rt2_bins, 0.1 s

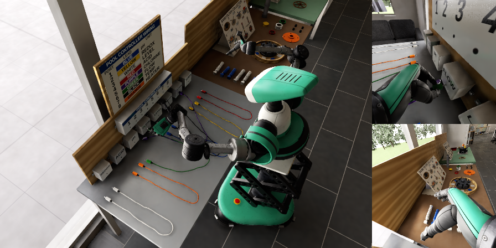R 495 -399 264, 70 1 -71, 1 -100 0, 96, tips 15 -12 123, 21 106 124, 4 106 125, -13 107 122, -28 104 102. L 651 275 69, 60 0 -80, 0 -100 0, 3, tips 15 -34 124, 16 -59 125, 7 -45 64, -10 -43 57, -21 -41 52. Base. Camera -14 975 1353, 32 -52 -79, -85 -53 0

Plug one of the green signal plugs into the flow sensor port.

0 128 128 128 128 128 128 0 128 128 128 128 128 128 128 128 128 128 128 128 128 128 128 130 128 128 128 128 128 255 128 128 128 128 128 128 128 128 128 128 128 128 128 128 128 128 128 128
